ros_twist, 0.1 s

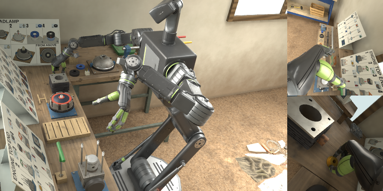R 439 -554 18, -1 -2 -100, 99 13 -1, 15, tips 15 25 124, 15 65 126, 6 44 69, -10 40 61, -21 39 55. L 475 388 431, 79 -3 -61, 19 -94 29, 96, tips 15 12 123, 21 -106 124, 4 -106 125, -13 -107 122, -28 -104 102. Base. Camera 808 1262 1186, -40 -72 -57, -91 40 14

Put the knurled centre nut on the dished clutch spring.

right_twist: {linear: {x: 0.001, y: 0.000, z: 0.015}, angular: {x: 0.00, y: 0.00, z: 0.00}}
right_gripper: {position: 0.000}
right_thumb: {thumb_x: 0.000, thumb_y: 0.000, thumb_z: 0.000}
right_index: {index_x: 0.000, index_y: 0.000, index_z: 0.000}
right_middle: {middle_x: 0.000, middle_y: 0.000, middle_z: 0.000}
right_ring: {ring_x: 0.000, ring_y: 0.000, ring_z: 0.000}
right_little: {little_x: 0.000, little_y: 0.000, little_z: 0.000}
left_twist: {linear: {x: 0.000, y: 0.000, z: 0.000}, angular: {x: 0.00, y: 0.00, z: 0.00}}
left_gripper: {position: 0.096}
left_thumb: {thumb_x: 0.000, thumb_y: 0.000, thumb_z: 0.000}
left_index: {index_x: 0.000, index_y: 0.000, index_z: 0.000}
left_middle: {middle_x: 0.000, middle_y: 0.000, middle_z: 0.000}
left_ring: {ring_x: 0.000, ring_y: 0.000, ring_z: 0.000}
left_little: {little_x: 0.000, little_y: 0.000, little_z: 0.000}
cmd_vel: {linear: {x: 0.000, y: 0.000}, angular: {z: 0.00}}
